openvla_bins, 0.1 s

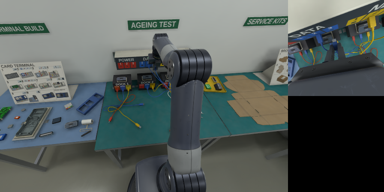R 80 -197 769, -2 39 92, 100 -8 6, 13. Base. Head -6 47. Camera 654, 0 -68 -73

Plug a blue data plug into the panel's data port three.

128 124 131 128 128 128 1 128 128 128 128 128
